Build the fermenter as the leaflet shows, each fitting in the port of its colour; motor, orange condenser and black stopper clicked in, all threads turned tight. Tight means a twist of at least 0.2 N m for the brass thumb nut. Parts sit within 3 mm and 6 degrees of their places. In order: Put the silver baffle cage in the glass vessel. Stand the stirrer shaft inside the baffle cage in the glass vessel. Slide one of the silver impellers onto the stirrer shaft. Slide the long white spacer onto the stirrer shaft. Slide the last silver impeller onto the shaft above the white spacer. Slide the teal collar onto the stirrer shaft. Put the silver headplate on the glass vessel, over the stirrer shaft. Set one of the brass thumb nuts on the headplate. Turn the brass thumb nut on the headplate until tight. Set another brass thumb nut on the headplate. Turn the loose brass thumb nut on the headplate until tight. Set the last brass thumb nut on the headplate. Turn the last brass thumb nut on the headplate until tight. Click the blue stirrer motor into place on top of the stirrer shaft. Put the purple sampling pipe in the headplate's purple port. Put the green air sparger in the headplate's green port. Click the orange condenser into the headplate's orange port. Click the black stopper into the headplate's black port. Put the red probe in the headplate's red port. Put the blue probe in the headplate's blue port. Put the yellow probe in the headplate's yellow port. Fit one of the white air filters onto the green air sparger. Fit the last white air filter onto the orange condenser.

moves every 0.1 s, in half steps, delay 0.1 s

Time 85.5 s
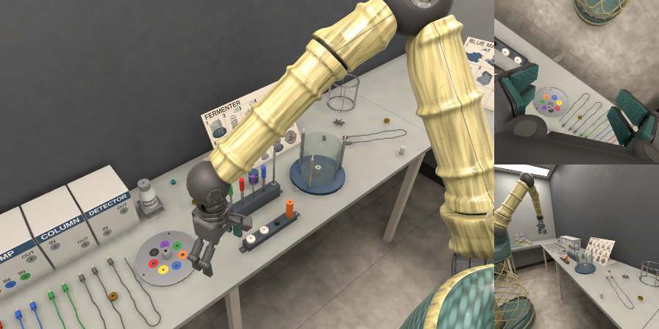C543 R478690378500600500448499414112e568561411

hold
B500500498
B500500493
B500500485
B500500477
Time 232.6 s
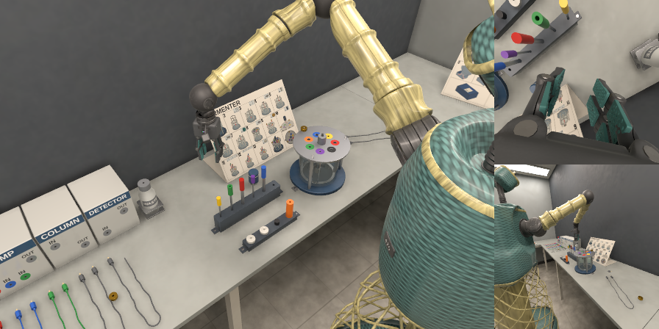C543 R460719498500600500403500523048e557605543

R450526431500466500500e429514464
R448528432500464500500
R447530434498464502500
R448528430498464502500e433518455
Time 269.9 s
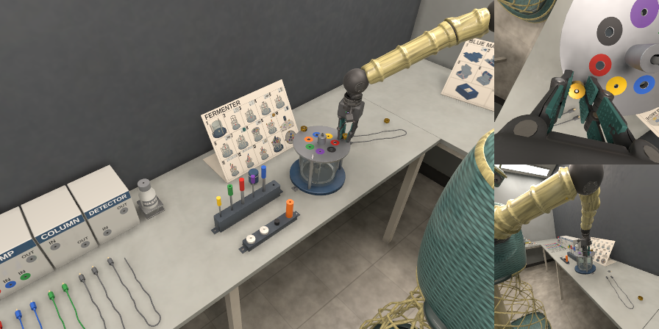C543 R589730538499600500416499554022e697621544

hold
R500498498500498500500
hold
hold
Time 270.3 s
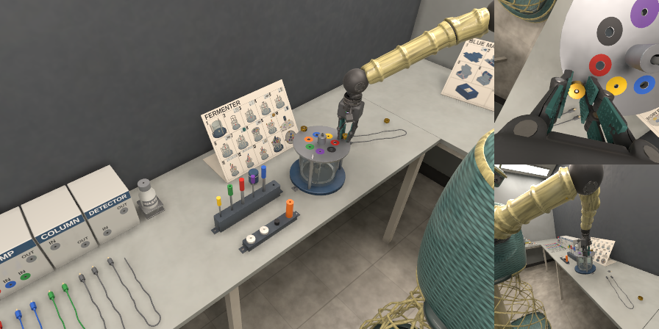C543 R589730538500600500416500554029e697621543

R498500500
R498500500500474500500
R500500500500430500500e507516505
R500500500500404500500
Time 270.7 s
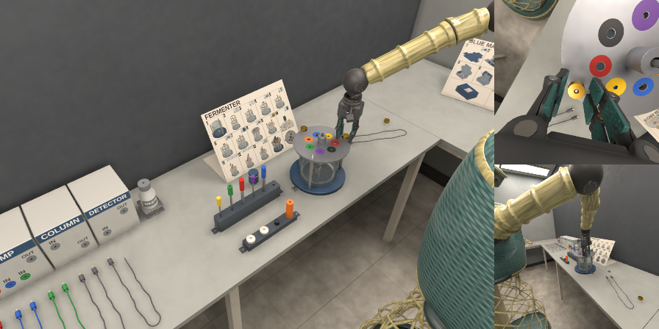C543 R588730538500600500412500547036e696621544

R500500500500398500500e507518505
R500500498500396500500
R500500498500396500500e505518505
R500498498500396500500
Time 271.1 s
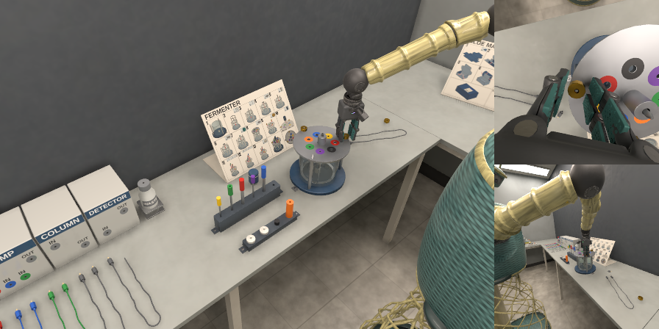C543 R589730538500600500404500473036e698625544

R500500500500396498500e505516505
R500500500500396498500
R500502498498398500500e503516503
R500498498498398500500e509516504
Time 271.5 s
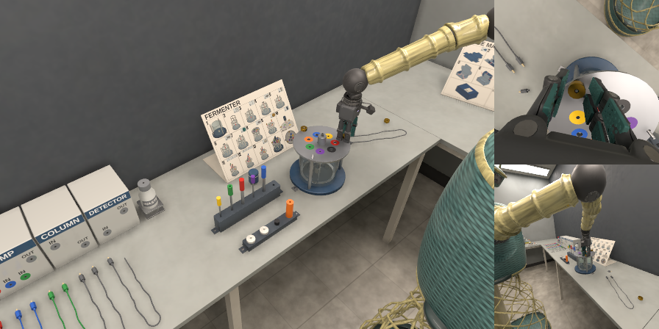C543 R589730538500600500452500412036e699628545

R500500498500396500500
R500500498500398500500e505512503
R498500498500400500500
R498500500500400500500e505512503
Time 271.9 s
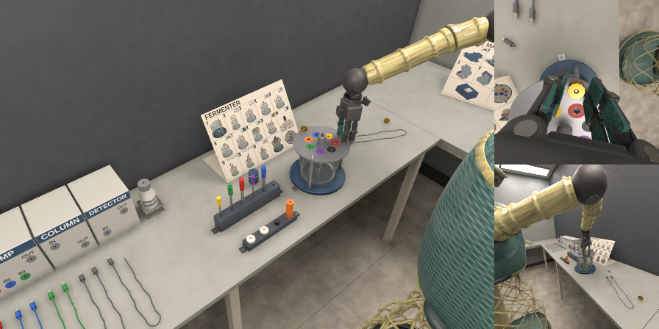C543 R589730538500600500528500404036e700631546

R500500500500402500500
R502500500498402500500e509512502
R500498498498402500500
R500500498500402500500e502508502
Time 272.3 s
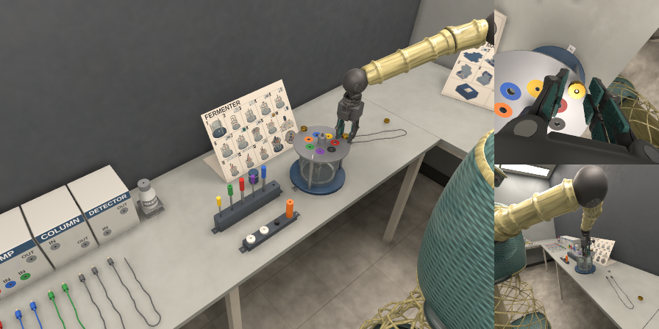C543 R589730538500600500586499449036e701633547

R498498498500402502500e507514503
R500500498500402500500
R500500500500400500500e502508502
R498500500500410500500
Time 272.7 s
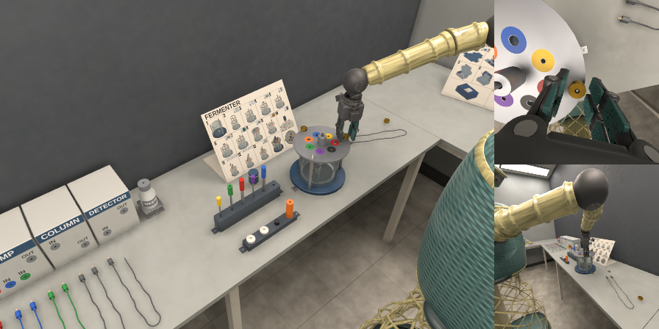C543 R589730538500600500598500522036e702635547

R500500500500448500500
R500498498500484500500
hold
R500500498500500500464
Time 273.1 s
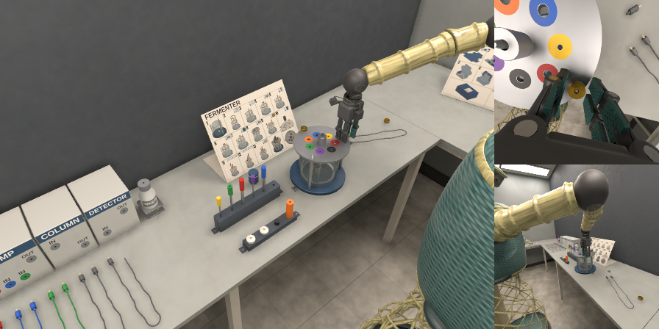C543 R589730538500600500580500560036e702636547

hold
R500500500
hold
R498498498500510500500
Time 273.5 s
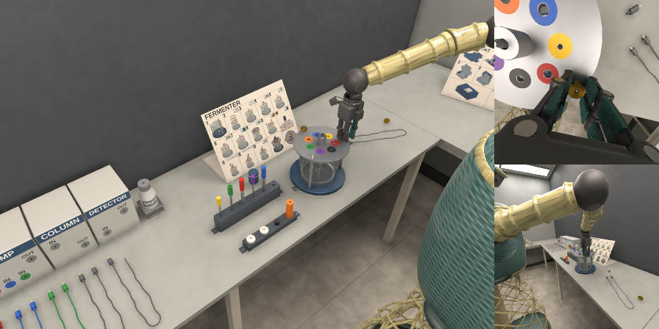C543 R589730538500600500580500560023e702635547

R498498498500546500500e498502500
R498498498500582500500
R498498498500596500500e496494499
R500498498500598500500
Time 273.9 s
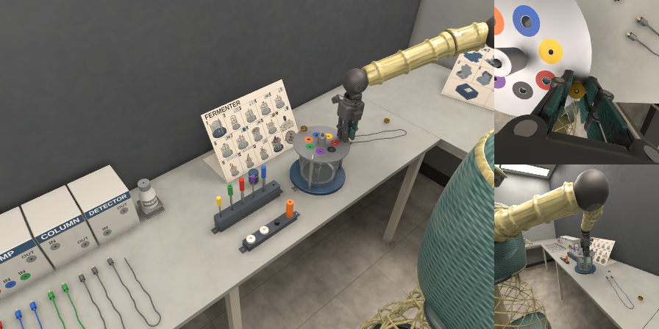C543 R589730538500600500595500531022e702635547

R500498500500600500500e500492498
R500498500502600500500e498494498
R500498498502598500500
R500498498500598500500e493490497
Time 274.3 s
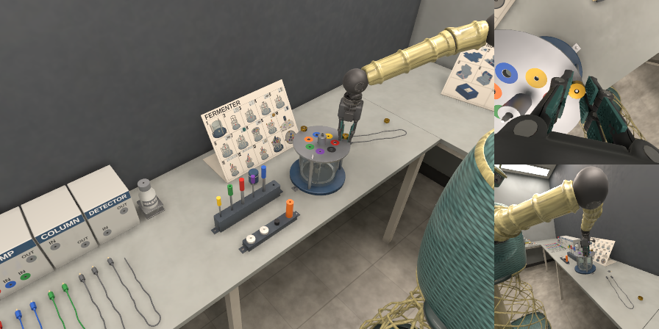C543 R589730538500600500590500457022e701634547

R500498498500600500500
R500498498500600500500e498494498
R500498498502600500500
R500498498502602498500e498488498
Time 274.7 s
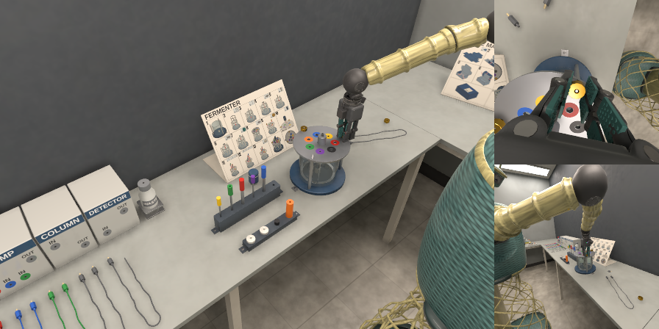C543 R589730538500600500536500407022e701631546

R500498498500602498500
R500498498500602500500e495486497
R500498498500604500500e495488497
R500498498500604500500e495488497
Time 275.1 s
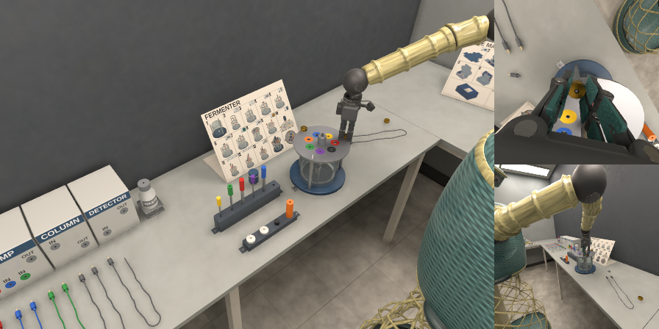C543 R589730538500600500461500408022e700628546

R500498498500604500500e493486495
R500498498500604498500e491486496
R500498498502604498500e491484496
R500498498502604498500e491484496
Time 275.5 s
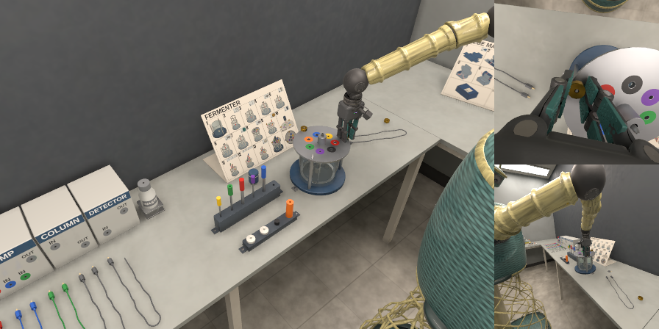C543 R589730538499600500407499464022e699626545

R500498498500604500500
R500498498500602500500e493482495
R500498498500576498500
R500498498500534500500
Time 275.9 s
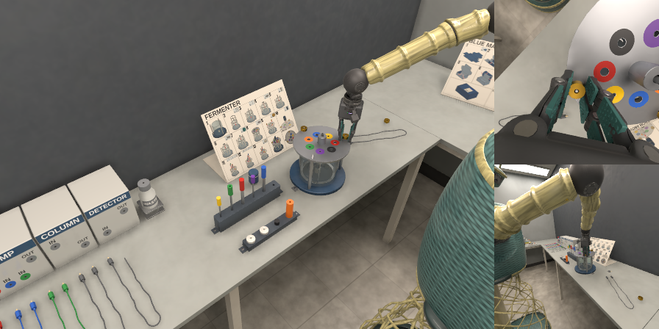C543 R589730538499600500409499541022e697622544

hold
hold
R500498498500500500513
hold
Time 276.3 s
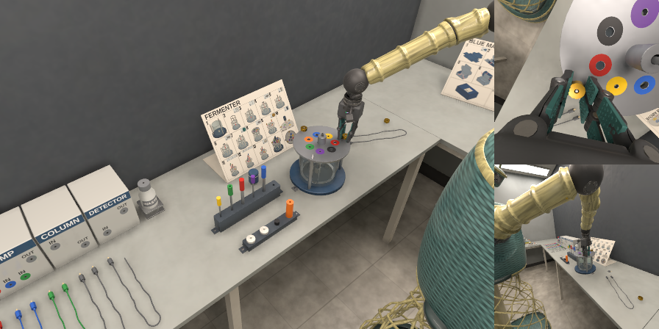C543 R589730538499600500416500554022e697621544

hold
hold
R498498500500490500500
R498498500500452500500e505512503
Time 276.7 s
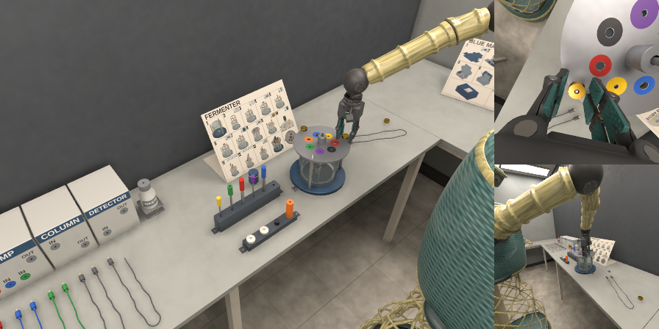C543 R589730537499600500416500554036e697621544

R500500500500414500500
R502500500500398500500e507518505
R500500498500396500500e505518505
R500500498500396500500e505520505
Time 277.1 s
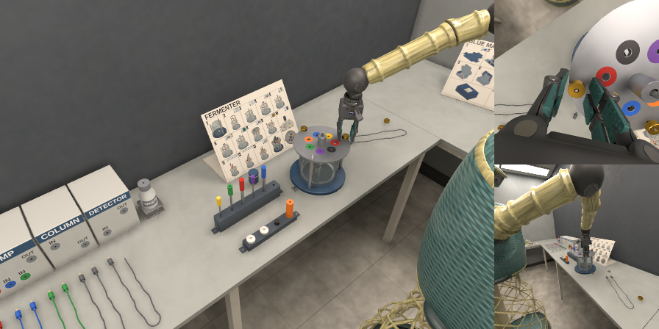C543 R589730538499600500400499502036e698623544

R500500500500396500500
R500500498500398500500e501516504
R500500498500398500500
R500500500500396500500e503516503
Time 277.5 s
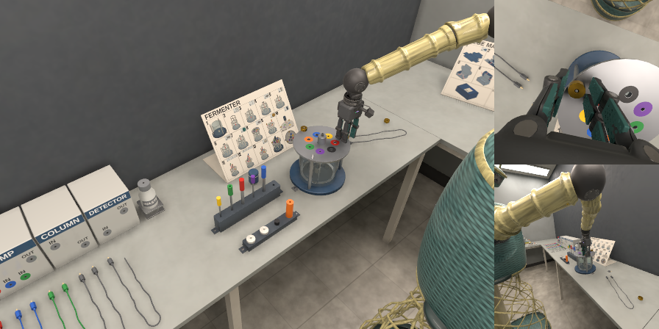C543 R589730538500600500428500431036e699627545

R498498500500396500500
R500500498500396500500e503516503
R500500498500396500500
R500500498500400500500e503514503
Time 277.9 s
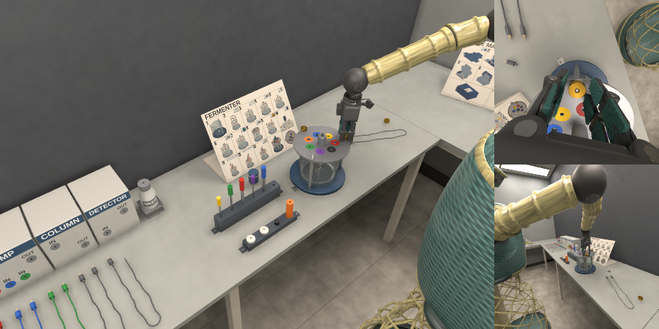C543 R589730538500600500499500400036e700630546

R498498498500402500500
R500500500500402500500e507512503
R500500500500402500500
R500500500500400500500e502510502
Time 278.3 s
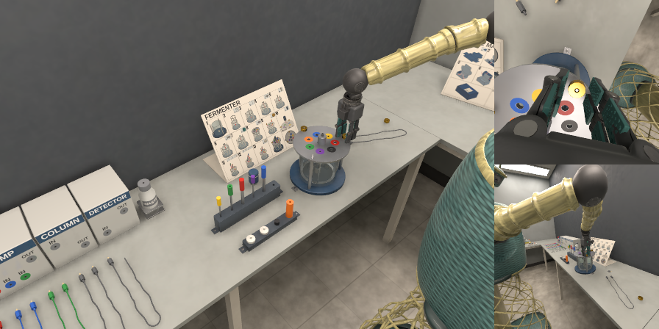C543 R588730538500600500568500427036e701632546

R500498498500400500500e507514503
R500500498498402500500
R500500498498402500500e502508502
R500500498500402500500
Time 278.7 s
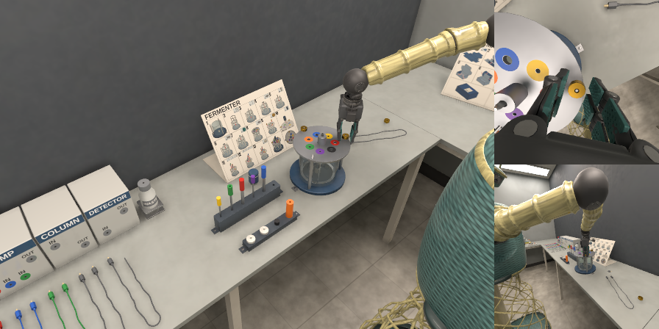C543 R589730538500600500600500494036e702634547

R500500498500402500500e502510502
R498498500500428500500
R500500500500468500500
hold
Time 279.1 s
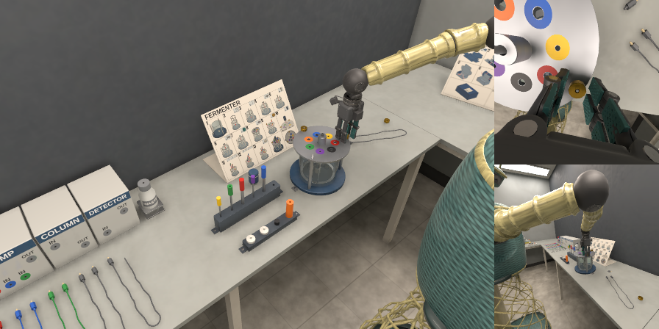C543 R589730538500600500582500557036e702636547

R500500498500500500464
hold
hold
hold
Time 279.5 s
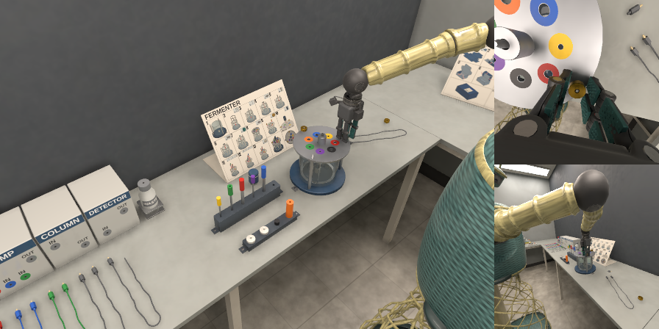C543 R589730538500600500580500560023e702636547

hold
R498500498500526500500
R498500498500568500500e498498500
R498500498500592500500
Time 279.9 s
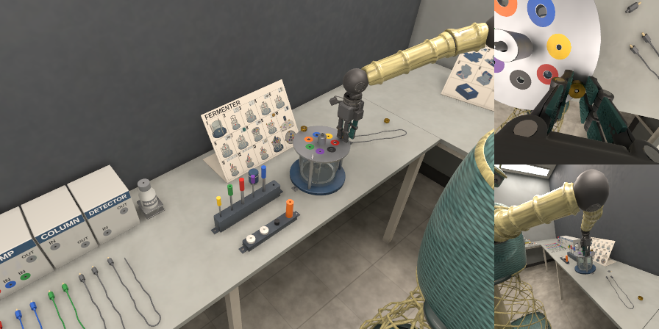C543 R589730538500600500584500554023e702635547

R500500498502598500500e496494499
R500500498502598500500
R500500498500600500500e498492498
R500500498500600500500e498494498
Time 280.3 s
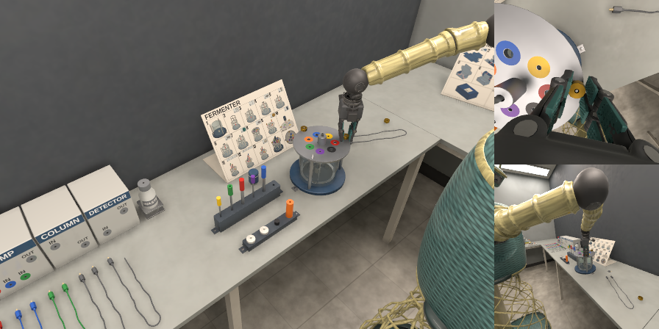C543 R589730538500600500599500485023e702634547

R500498498500598500500
R500498498500598500500e495488497
R500498498500598500500e498494498
R500498498500600500500e498494498
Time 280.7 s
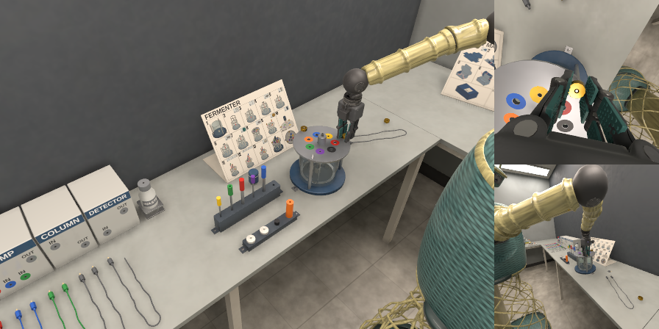C543 R589730538500600500561500421023e701632546

R500498498500602498500
R500498498500602498500e493488497
R500498498502604498500e496492499
R500498498502604500500
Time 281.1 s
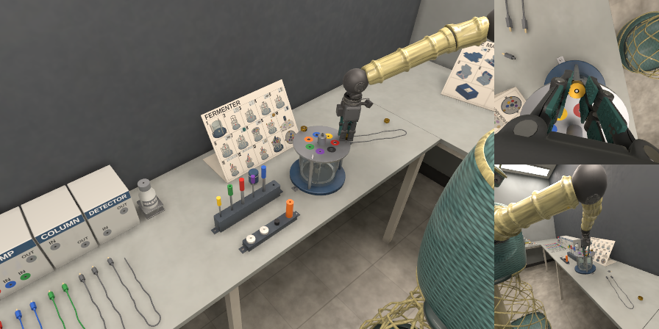C543 R589730538500600500489500401022e700630546

R500498498500604500500e493482495
R500498498500604498500e495488497
R500498498500602498500
R500498498500602500500e493486495
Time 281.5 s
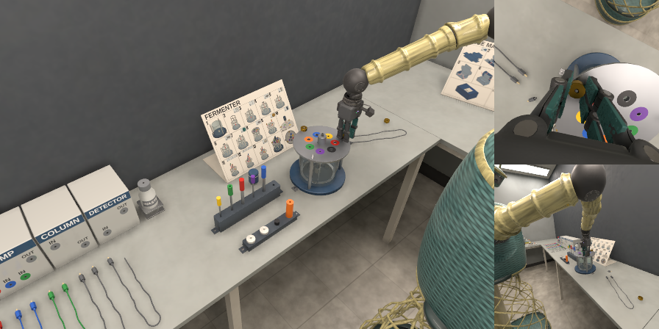C543 R589730538500600500421499438022e699627545

R500498498502604500500e495488497
R500498498502604498500
R500498498500604498500e491482496
R500498498500596500500
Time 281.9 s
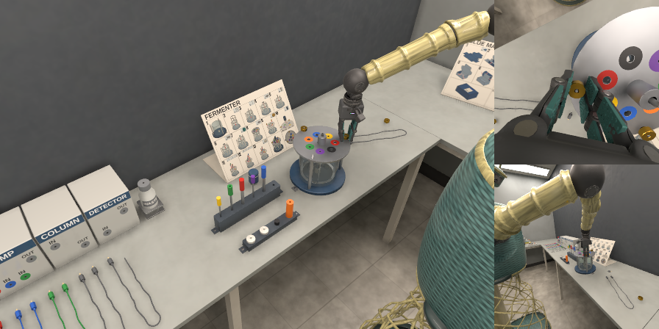C543 R589730538500600500401500512023e697623544

R500498500500558500500e497492497
R500498500500522500500
hold
hold
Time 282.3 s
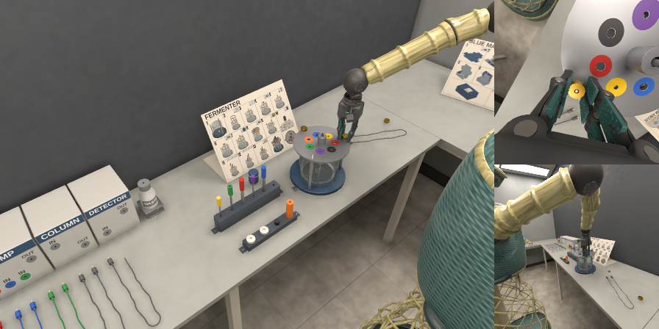C543 R589730538500600500415500553023e697621544

R500498500500526500500
R500498500500546500500e498494498
R500498498502536500500
hold
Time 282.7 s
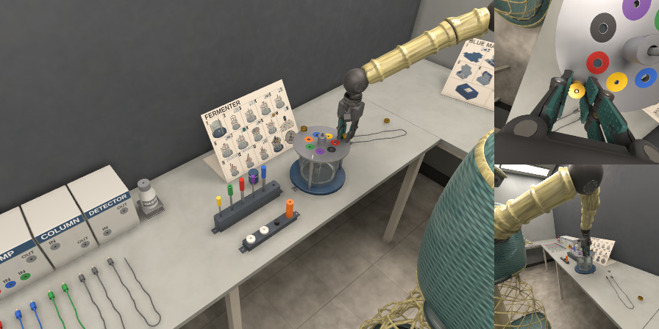C543 R589730538499600500425500566023e697621543

hold
hold
R500498500500506500513
hold
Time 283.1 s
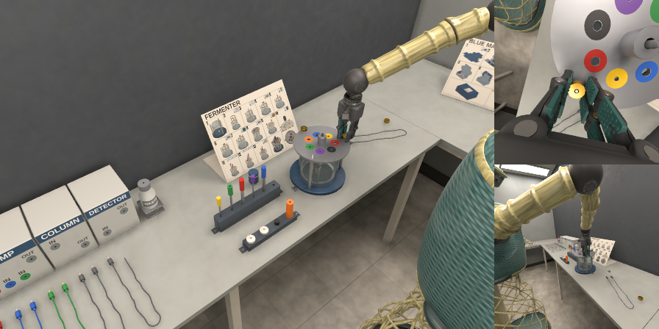C543 R589730538500600500429499570023e696620543

hold
hold
R500492498
R500476498
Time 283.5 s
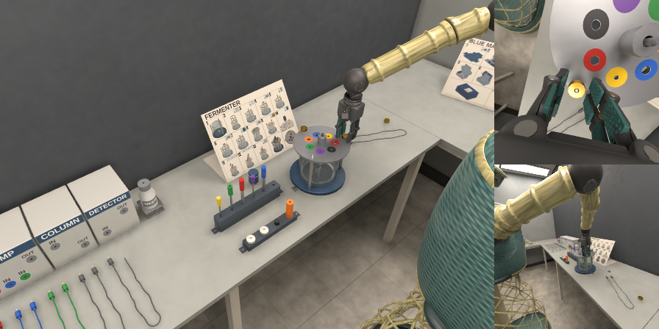C543 R589730538500600500430499571036e696620543

R508464510500496500512
R523456530500488500500e542496495
R540472553500480500500e557512498
R554506570498472500500e559524499
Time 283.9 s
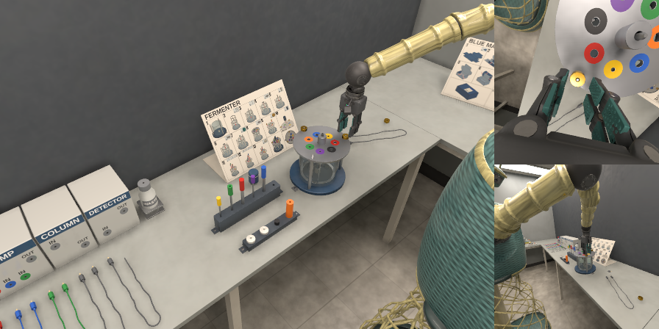C543 R591723541500600500427499569036e701618542

R560532579500468498500e558536502
R561538581500468498500e556540502
R563538580500468500500e553540501
R563536580502468500500e551536499
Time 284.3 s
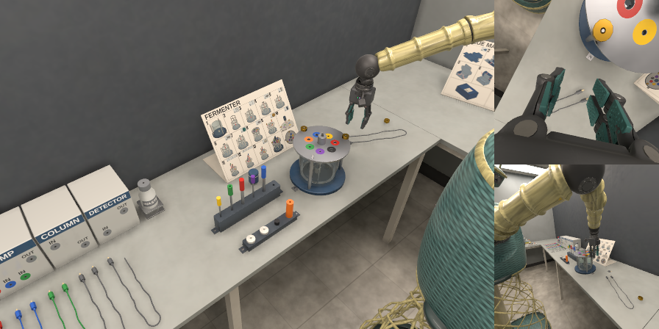C543 R604727557500600499414500550048e714625542

R562538578502470500500e543536499
R560538579502470500500e538534498
R560538579500468500500
R563538580500468500500
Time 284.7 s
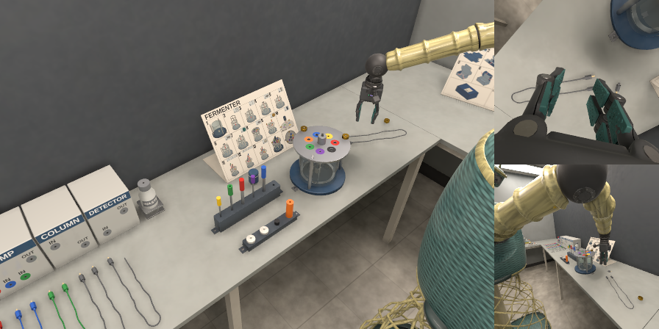C543 R618736575500600500404500529048e724633542

R563536580502468500500e528526496
R560538579502468500500e520534500
R560536579502468500500e515530501
R560536579502468500500e511528502
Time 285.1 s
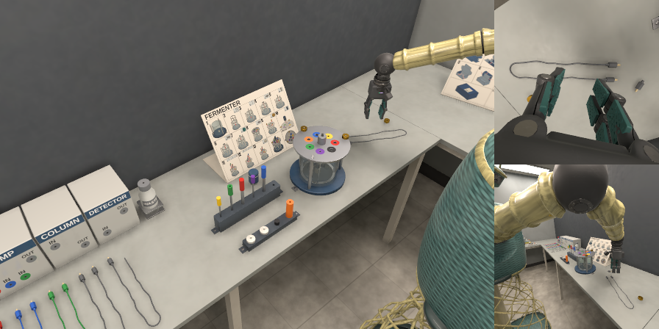C543 R633744593500600499400500504048e730640541

R560536579502468500500e505526503
R562538578502470500500e503530503
R560536577502470500500
R555534574502472500500
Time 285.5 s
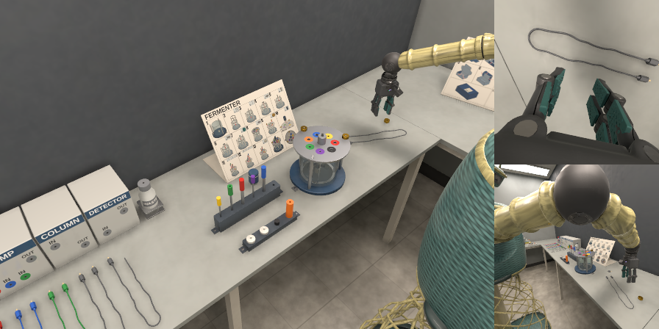C543 R647753610500600499402500480048e732646541

R544528562502476500500
R532520544502482500500
R520510524502488500500
R506502509
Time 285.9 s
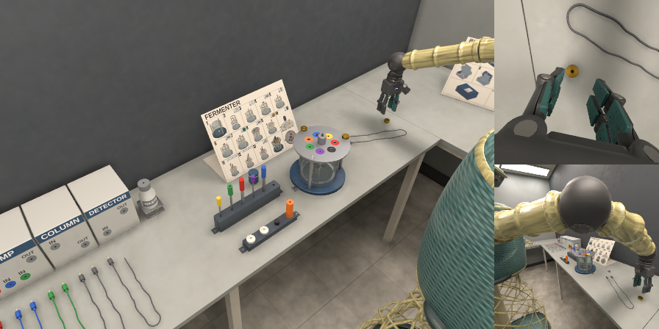C543 R658760624500600499407500462048e730651543

hold
hold
hold
hold
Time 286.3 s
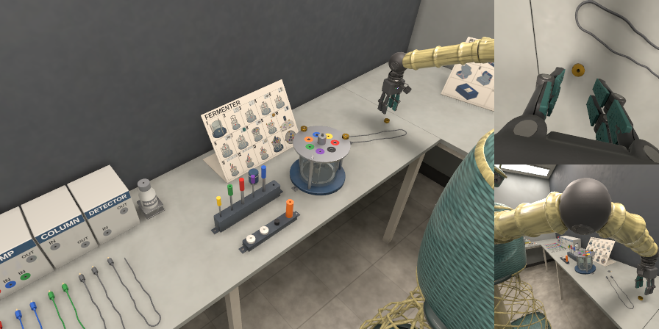C543 R659760625500600500408500460048e729651543

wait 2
R499496496
hold
R500498498
hold
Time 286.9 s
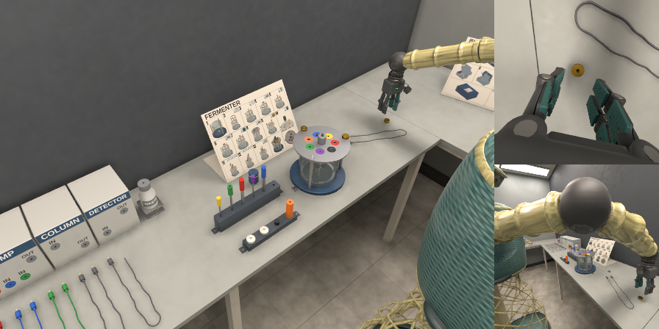C543 R659760625500600500408500460048e730651543

R500502498
R502518491e506512499
R507536486e508518498
R509550486e500520502
